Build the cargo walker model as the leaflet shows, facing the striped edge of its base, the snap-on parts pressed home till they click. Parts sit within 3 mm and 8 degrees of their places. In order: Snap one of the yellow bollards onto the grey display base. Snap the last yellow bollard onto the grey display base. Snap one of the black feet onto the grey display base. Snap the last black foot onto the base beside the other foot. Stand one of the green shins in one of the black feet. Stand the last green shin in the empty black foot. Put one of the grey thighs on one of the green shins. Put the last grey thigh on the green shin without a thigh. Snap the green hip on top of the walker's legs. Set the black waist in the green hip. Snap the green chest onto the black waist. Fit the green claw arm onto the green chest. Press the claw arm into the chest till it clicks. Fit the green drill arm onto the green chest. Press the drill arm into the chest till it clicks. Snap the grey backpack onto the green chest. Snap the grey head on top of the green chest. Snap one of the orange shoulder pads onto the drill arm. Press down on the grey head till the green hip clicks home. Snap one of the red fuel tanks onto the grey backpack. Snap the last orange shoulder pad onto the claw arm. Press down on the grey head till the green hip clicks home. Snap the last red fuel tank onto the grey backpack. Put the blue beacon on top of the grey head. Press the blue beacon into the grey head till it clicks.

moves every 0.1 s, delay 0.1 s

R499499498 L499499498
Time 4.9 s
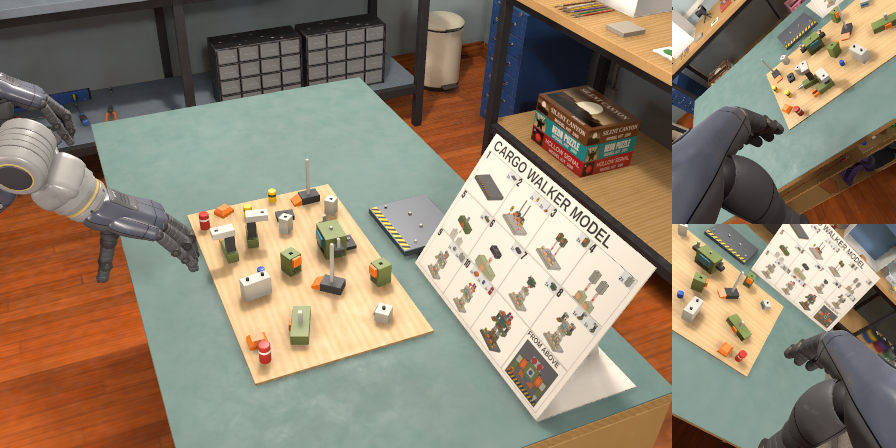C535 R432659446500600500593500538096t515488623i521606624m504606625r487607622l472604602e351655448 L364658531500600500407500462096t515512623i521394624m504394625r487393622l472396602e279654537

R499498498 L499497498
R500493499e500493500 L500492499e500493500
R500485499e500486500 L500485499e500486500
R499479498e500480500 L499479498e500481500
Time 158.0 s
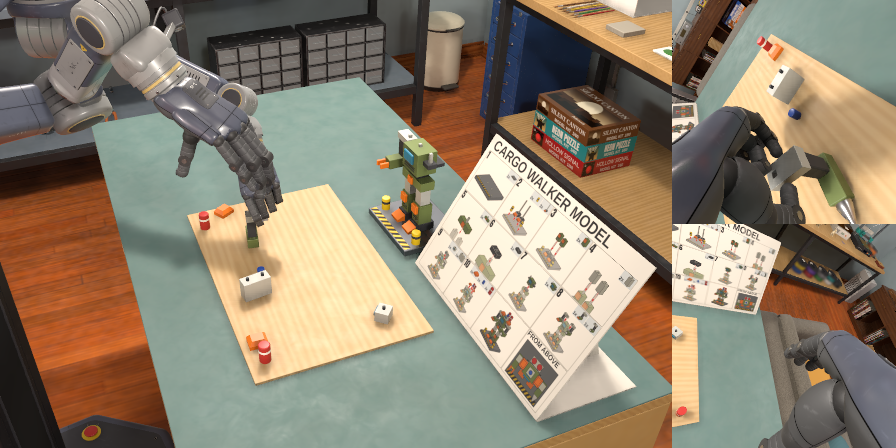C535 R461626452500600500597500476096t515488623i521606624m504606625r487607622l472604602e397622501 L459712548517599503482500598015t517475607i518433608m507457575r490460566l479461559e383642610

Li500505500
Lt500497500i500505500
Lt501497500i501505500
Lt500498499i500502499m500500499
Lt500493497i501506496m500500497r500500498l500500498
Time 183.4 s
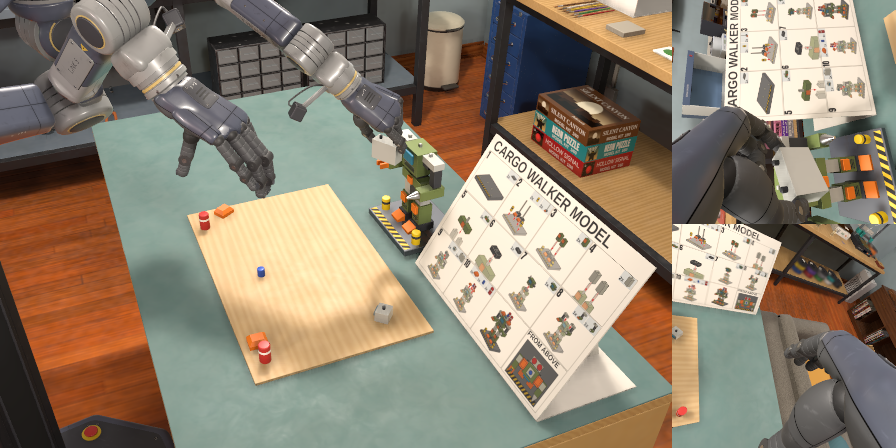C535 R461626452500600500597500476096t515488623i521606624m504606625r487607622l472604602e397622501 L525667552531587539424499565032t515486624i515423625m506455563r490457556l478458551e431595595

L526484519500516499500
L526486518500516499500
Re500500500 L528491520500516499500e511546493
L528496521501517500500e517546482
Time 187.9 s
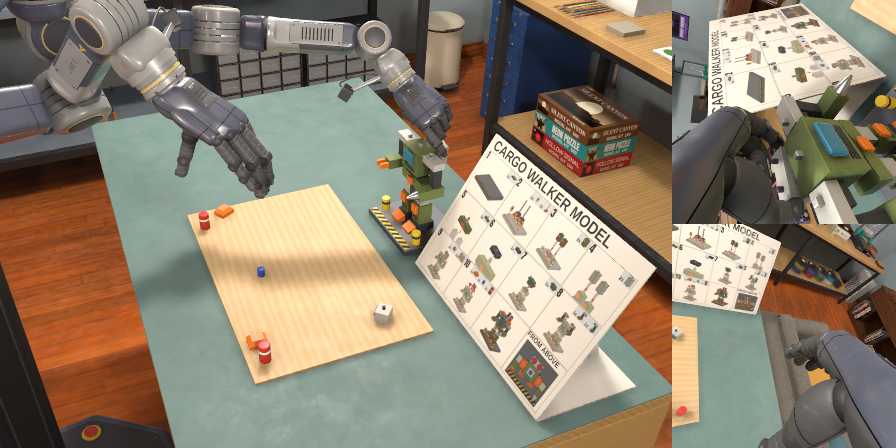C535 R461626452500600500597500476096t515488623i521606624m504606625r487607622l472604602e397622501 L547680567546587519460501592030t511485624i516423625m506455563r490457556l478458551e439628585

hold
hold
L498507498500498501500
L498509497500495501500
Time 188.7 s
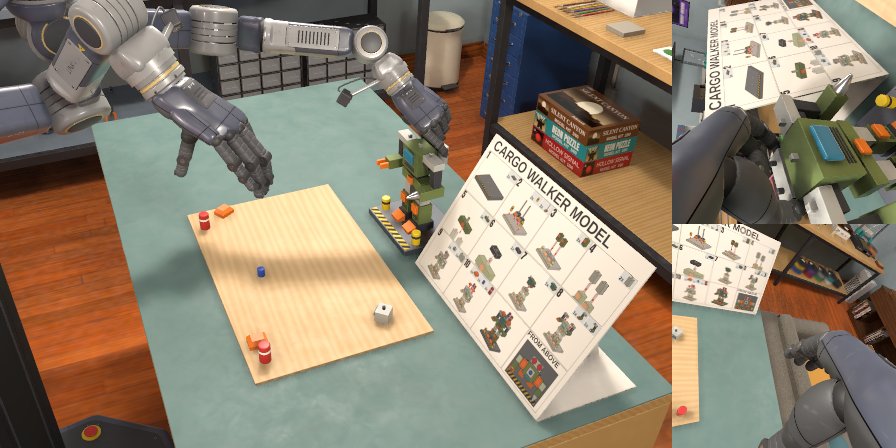C535 R461626452500600500597500476096t515488623i521606624m504606625r487607622l472604602e397622501 L546681567545587522455501589031t512485624i514423625m506455563r490457556l478458551e438628586

L497512497
L497513497t507457486
hold
hold
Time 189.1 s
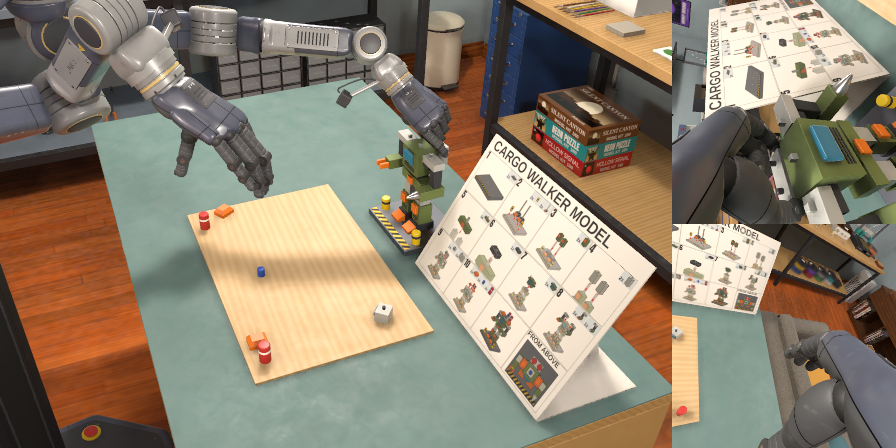C535 R461626452500600500597500476096t515488623i521606624m504606625r487607622l472604602e397622501 L546681566545586522455501589031t511485624i514423625m506455563r490457556l478458551e438628586

hold
L497508498500501501500t504477496i504523495
L496504499500500500500t501500500i500500501
L496504499t500501500i500498500
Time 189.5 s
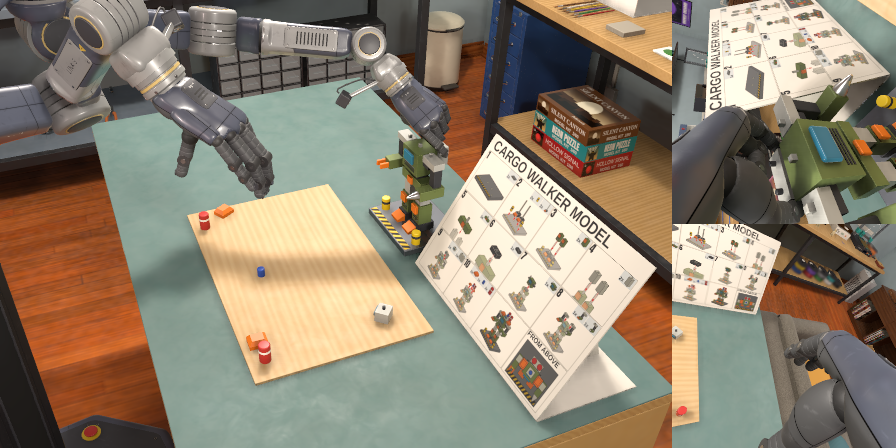C535 R461626452500600500597500476096t515488623i521606624m504606625r487607622l472604602e397622501 L546681566546586522454502589032t510487624i513423625m506455563r490457556l478458551e437629587

L496503499t501502500i500497500
L497497499t501503500i500497500
L498490499t502507500i500493500m500501503r500501502l500501501
L498478498t503508500i501491500m500501507r500503503l500500503
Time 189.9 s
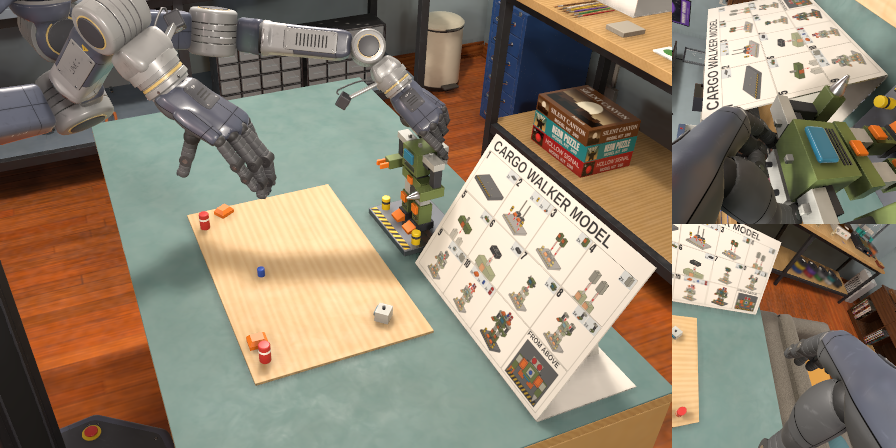C535 R461626452500600500597500476096t515488623i521606624m504606625r487607622l472604602e397622501 L546681566545586522454501589039t511491624i513418625m506456563r490457556l478458551e436628588

L497468496t503504500i501495500m500501509r500502506l500501504
L494467489499497502500t503500500r500501504
L492474480498494504500i501501500m500500505l501502505e502480503
L488490468497491505500r500500502l501502503e503483501
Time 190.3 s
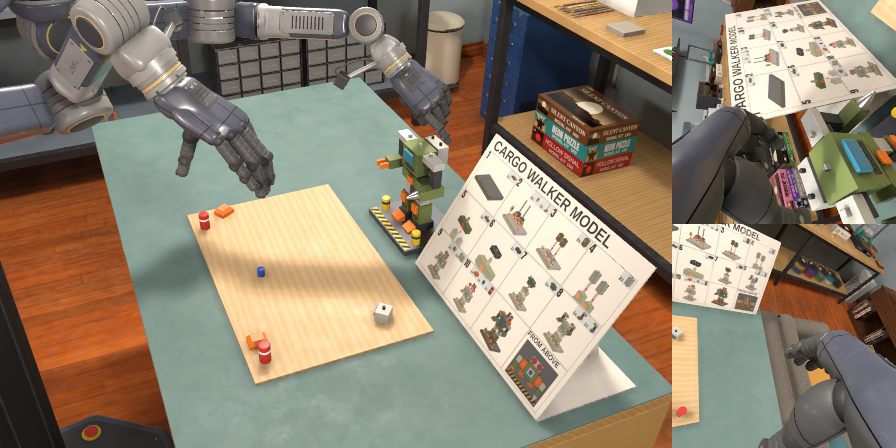C535 R461626452500600500597500476096t515488623i521606624m504606625r487607622l472604602e397622501 L544668562542588522450501587044t514494624i514413625m506457572r490460562l478460556e436621590

L485506458496489507500r500500502l501501503e505488496
L483517453495488508500r500500502e509492491
L483523452494487507500r500500502l500500501
L482525453494487507500r500500502l500500501
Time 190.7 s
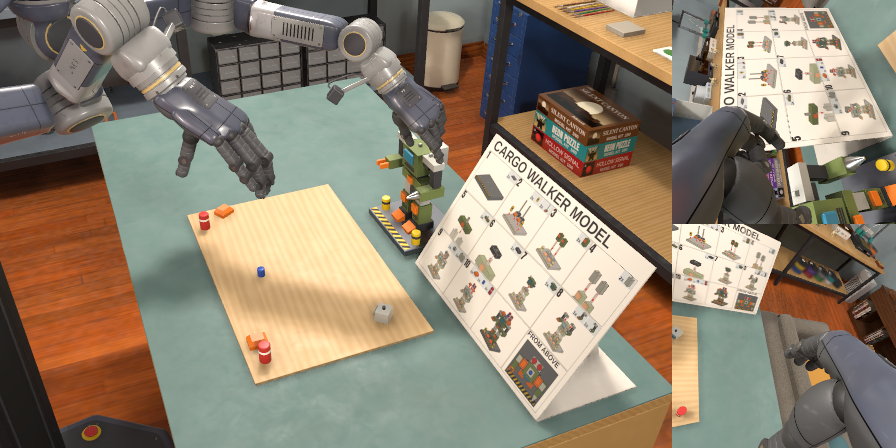C535 R461626452500600500597500476096t515488623i521606624m504606625r487607622l472604602e397622501 L537675542528593522435501576044t515494624i515414625m506457574r490460564l479461559e439617588

L482525453493487507500r500500502
L482525453493487507500e514503479
L482525453493487506500e514504477
L482525453492486506500e512509476
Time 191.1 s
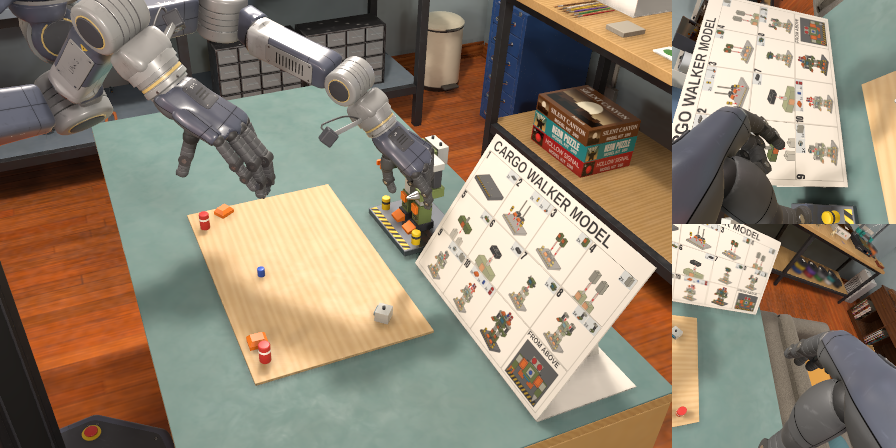C535 R461626452500600500597500476096t515488623i521606624m504606625r487607622l472604602e397622501 L529687521514598517422500562044t515494624i515414625m506457574r490460566l478461560e444618580

L482525453492486506500e511511475
L482525454492487505500e510514474
L482526456492488504500e508519473
L485527462493489503500e505519475
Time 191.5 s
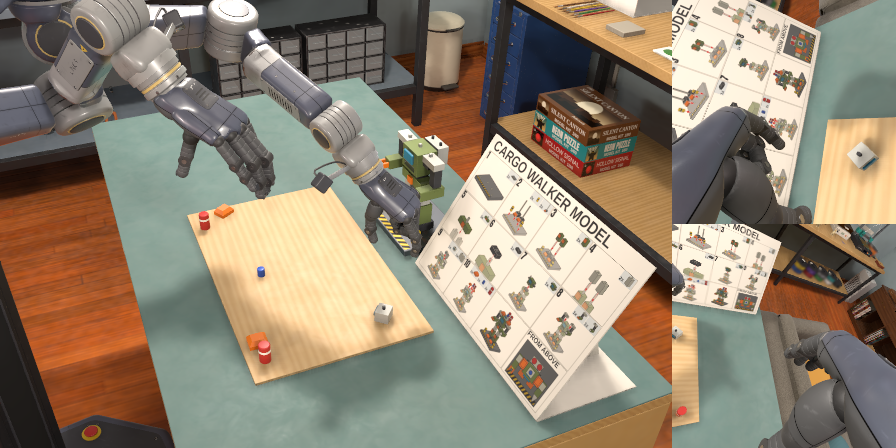C535 R461626452500600500597500476096t515488623i521606624m504606625r487607622l472604602e397622501 L521699501503600506411500545044t515494624i515414625m506457574r490460566l478461560e449624569

L488529470494491503500e503521476
L492529482496494502500e500520482
L495527492e499516487
L498519498
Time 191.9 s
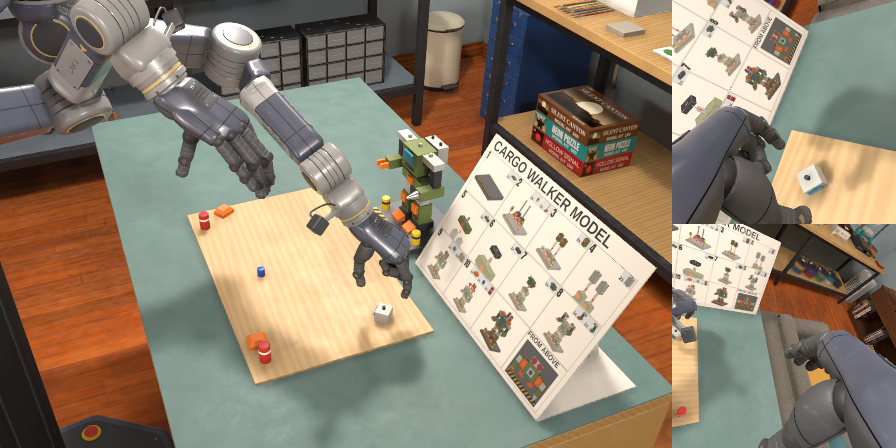C535 R461626452500600500597500476096t515488623i521606624m504606625r487607622l472604602e397622501 L518712492500600500407499537044t515494624i515414625m506457574r490460566l478461560e449632561

L498510499
hold
L498500499
hold
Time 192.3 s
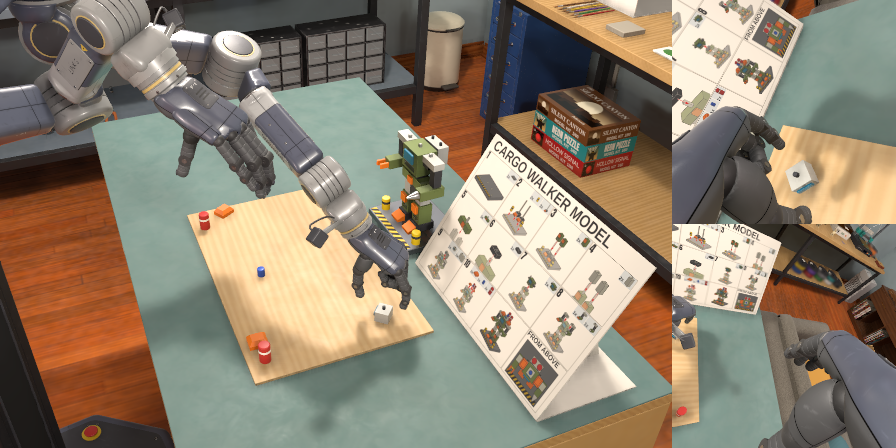C535 R461626452500600500597500476096t515488623i521606624m504606625r487607622l472604602e397622501 L517715491500600500407500537044t515494624i515414625m506457574r490460566l478461560e449634560

hold
hold
L499500500
hold
hold
L499499500
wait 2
L499502499t500495500i500504500
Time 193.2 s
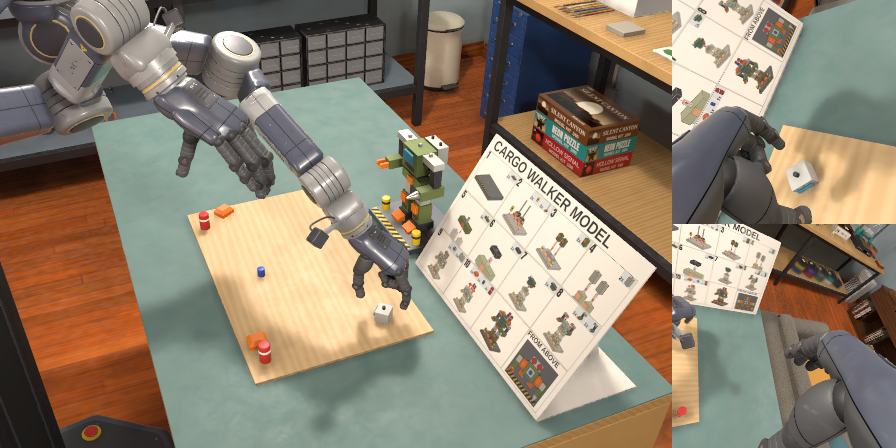C535 R461626452500600500597500476096t515488623i521606624m504606625r487607622l472604602e397622501 L518715492500600500407500537044t515494624i515414625m506457574r490460566l478461560e449634560

L500506499t500488500i500511500
L500512499t500495500i500505500
L499517499t500498500i500502500
L499514499t500498500i500504500
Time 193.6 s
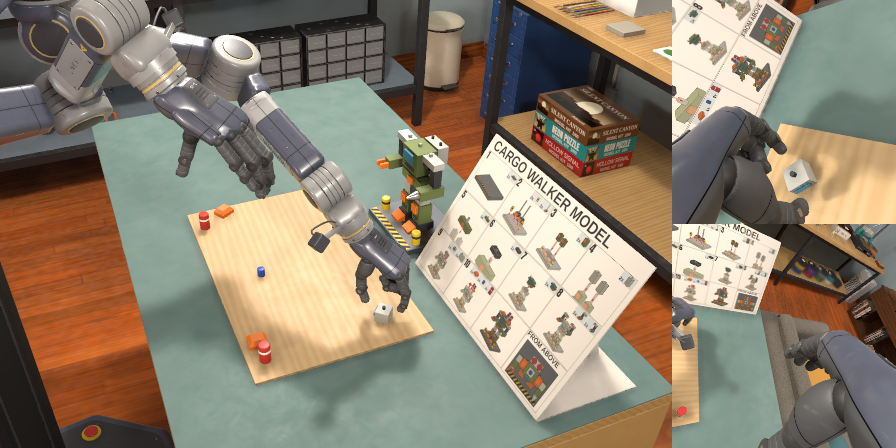C535 R461626452500600500597500476096t515488623i521606624m504606625r487607622l472604602e397622501 L518719492500600500407500537032t515486624i515421625m506457574r490460566l478461560e448637557

L499507500
L498502500t500496500i500504500
Li500503499
Lt501492500i501509499m500500498r500500498l501500498
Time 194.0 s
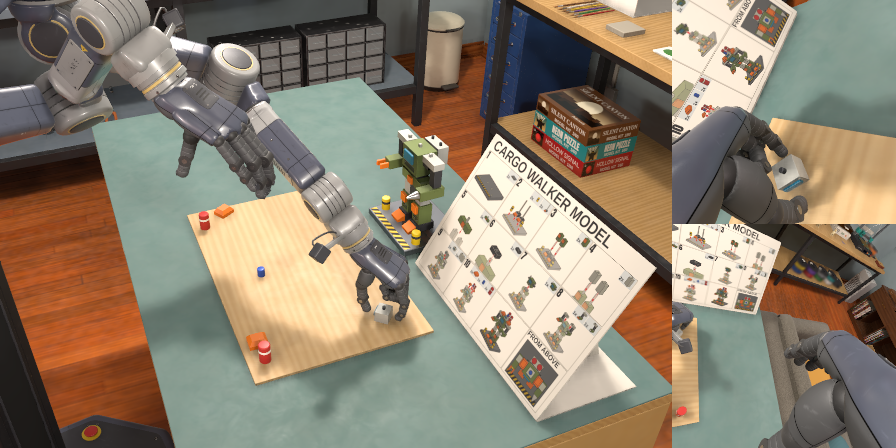C535 R461626452500600500597500476096t515488623i521606624m504606625r487607622l472604602e397622501 L518723492500600500407500537028t515483624i515425625m506457574r490460566l478461560e448638557

Lt500499500i500502500m500500501r500500501l501500500
Lt500499500i500501500m500500501r500500501
Lt500497500i499503500r500500501l500500501
Li500504500
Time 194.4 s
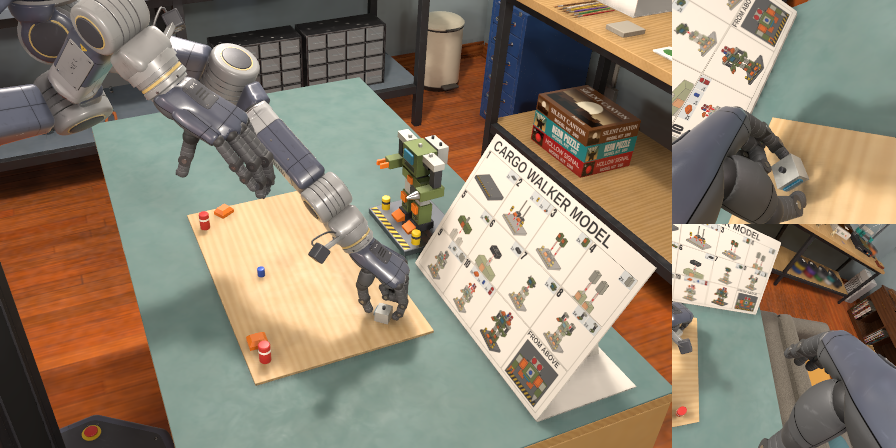C535 R461626452500600500597500476096t515488623i521606624m504606625r487607622l472604602e397622501 L518723492500600500407500537023t515481624i515428625m506457574r490460566l479461559e448638557

hold
Lt500496500i500504500
hold
Lt500497500i500504500
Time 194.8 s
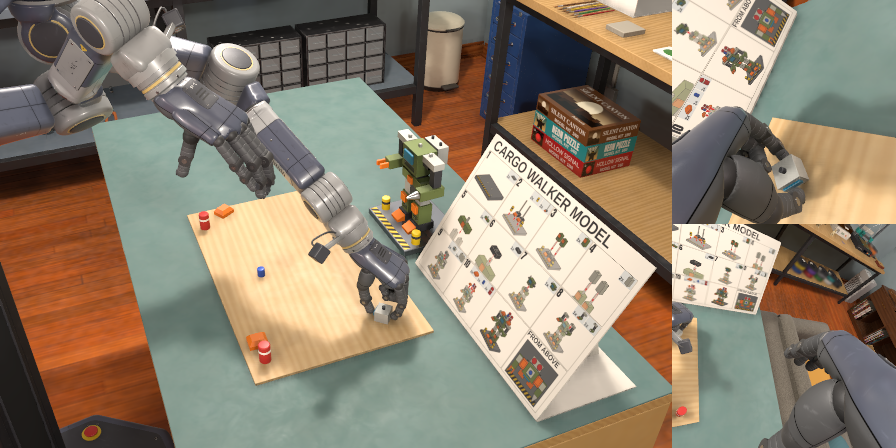C535 R461626452500600500597500476096t515488623i521606624m504606625r487607622l472604602e397622501 L518723492500600500407500537016t515476624i515433625m506457574r490460566l479461560e448638557

Lt500499500i500501500
Lt500493498i501506498m500500498r500500498l500500499
Lt501488497i502512497m500500497r500500497l500500497
Lt501487497i502513496m500500497r500500497l501500497
L499495499t501487497m500500497r500500497
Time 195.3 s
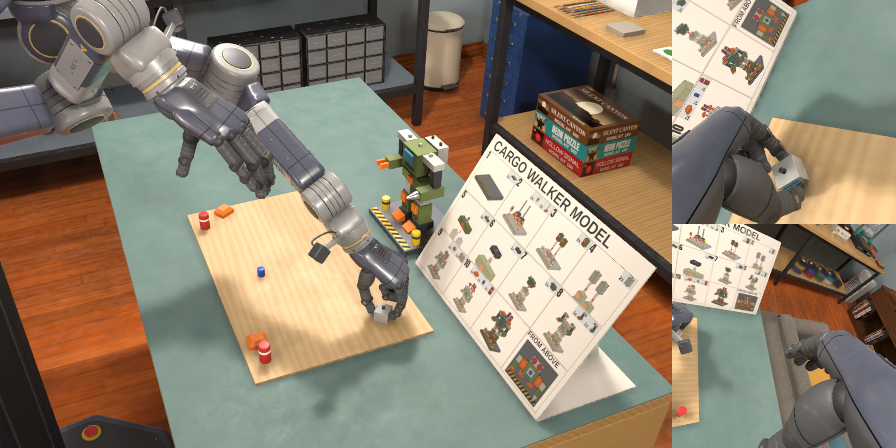C535 R461626452500600500597500476096t515488623i521606624m504606625r487607622l472604602e397622501 L518723492500600500407500537013t515474624i516435625m506457572r490460564l479461558e448638557

L499489499i501513496m500500497r500500497l501499498
L499476500m500500497r500500497l501500498e504486506
L499463503500499500500m500500497r500500497l500500498e504479513
L501454511500496500500i502512497m500500497r500500497l500500498e503476518
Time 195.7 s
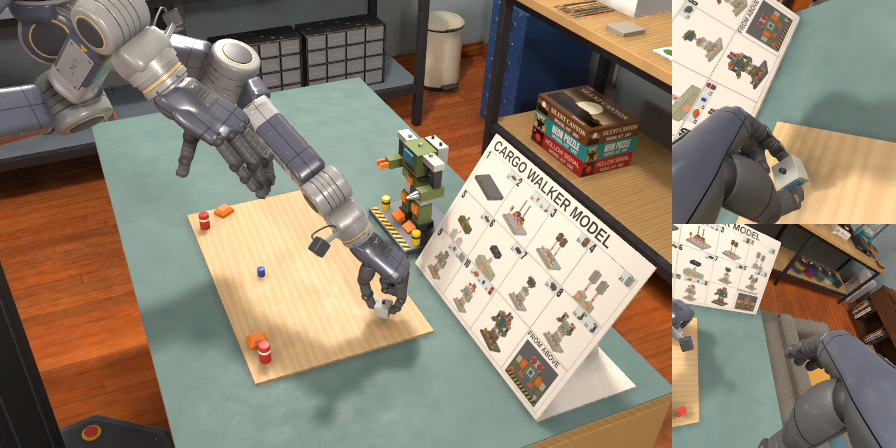C535 R461626452500600500597500476096t515488623i521606624m504606625r487607622l472604602e397622501 L518715492500600500407500537013t515474624i515435625m506457568r490460561l479460555e449633561

L504450521500493500500e501474522
L508452533500490500500m500500497r500499498l500499498e498476524
L511459543500487500500e495478525
L513467548500485500500e494481522
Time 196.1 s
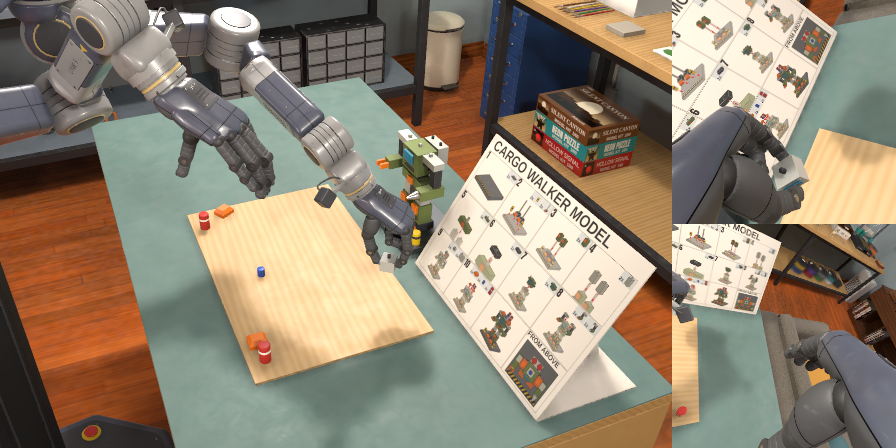C535 R461626452500600500597500476096t515488623i521606624m504606625r487607622l472604602e397622501 L521694504501600500403501524013t515474624i516435625m506457565r490460558l479460553e448622572

L513472549500484501500m500499498r499499499l500499499e493486519
L512474549500484501500e493486517
L512475549500484500500e493488515
L513474549501485500500m500499500r500499499l500499499e494487512
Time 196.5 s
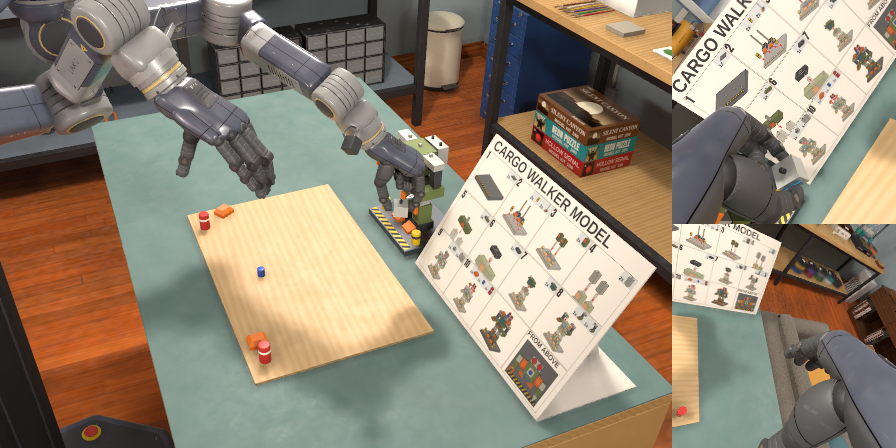C535 R461626452500600500597500476096t515488623i521606624m504606625r487607622l472604602e397622501 L528682526500600500400500500014t515474624i516435625m506456563r490459557l478459552e444615581

L513474549501485500500e494488510
L513474549500484500500e495489508
L513475548500484500500e497489505
L511479544501486500500e498491502
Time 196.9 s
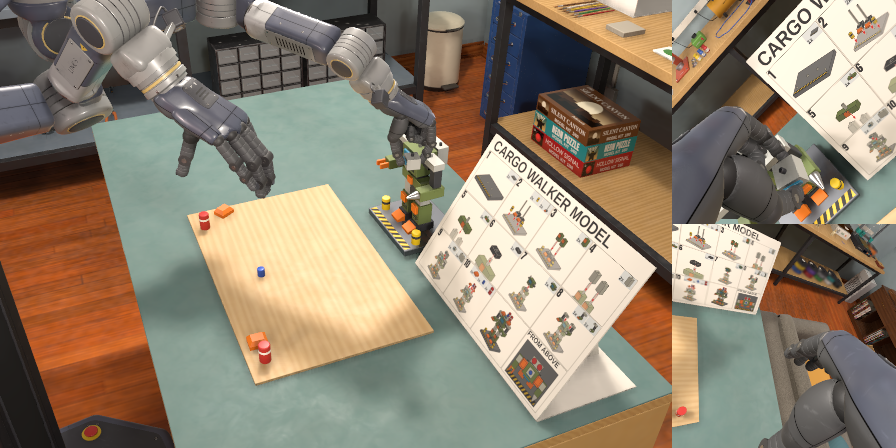C535 R461626452500600500597500476096t515488623i521606624m504606625r487607622l472604602e397622501 L534671548500600499403500476014t515474624i516435625m506455563r490458556l478458551e441610585

L509485537501488500500
L505499524500492500500
L502511512500496500500
L500514505
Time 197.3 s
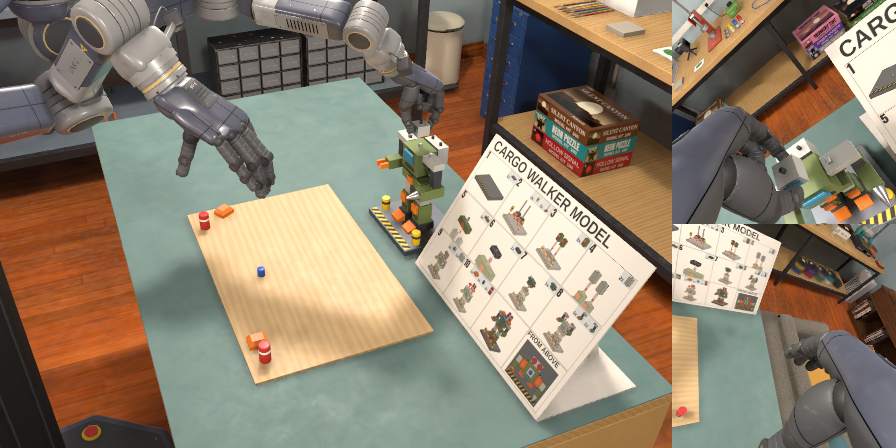C535 R461626452500600500597500476096t515488623i521606624m504606625r487607622l472604602e397622501 L538668563500600499408499461014t515474624i516435625m506455563r490458556l478458551e441610585

L499509500
hold
L498500499
hold
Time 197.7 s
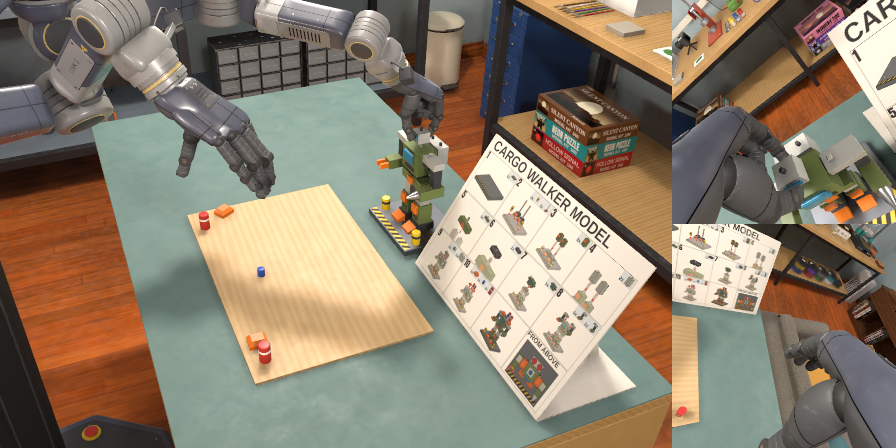C535 R461626452500600500597500476096t515488623i521606624m504606625r487607622l472604602e397622501 L538672564499600500408499461014t515474624i516435625m506455563r490458556l478458551e441611585

hold
L499501499501498499500
L499503499
L499503498501499499500
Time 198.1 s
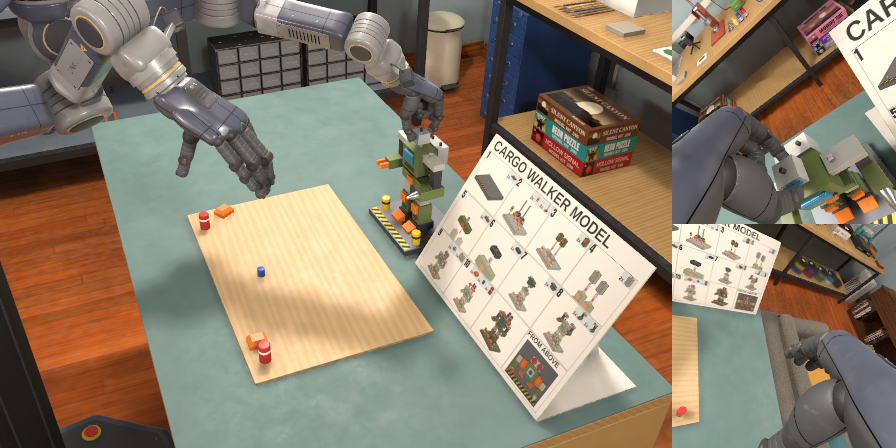C535 R461626452500600500597500476096t515488623i521606624m504606625r487607622l472604602e397622501 L538673564500600500409500459014t515474624i516435625m506455563r490458556l478458551e442612585

L499502499
L498502499
L498503500
L498503500
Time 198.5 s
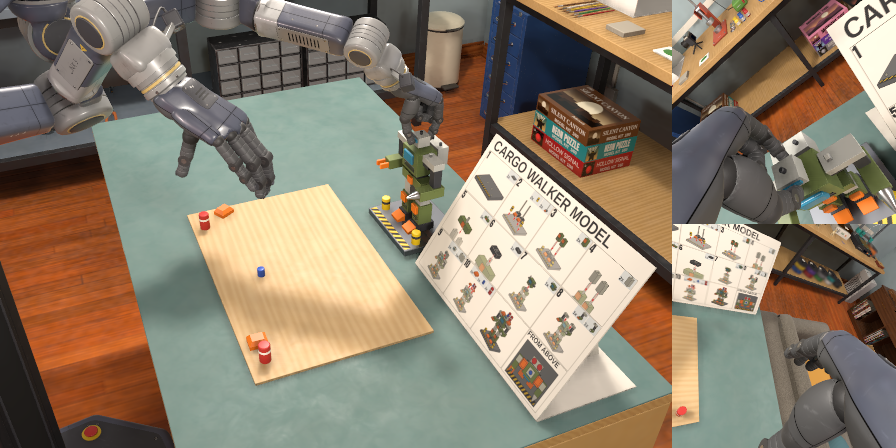C535 R461626452500600500597500476096t515488623i521606624m504606625r487607622l472604602e397622501 L538674564501600501409501459014t515474624i516435625m506455563r490458556l478458551e442612585

L499503499
hold
hold
hold
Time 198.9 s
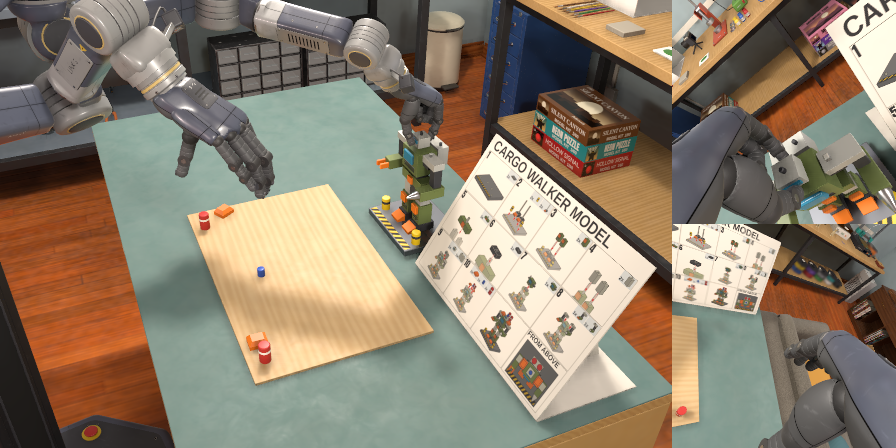C535 R461626452500600500597500476096t515488623i521606624m504606625r487607622l472604602e397622501 L539674563501600501409502459014t515474624i516435625m506455563r490458556l478458551e442613585

L498503500t503477493i503522492m500500501l501501501
L499505500t505465486i506533485r500499501
L499506500500499501500t505463484i507534483r500499500
Lt504462484i507534483
Lt504463484m500500499l500500499
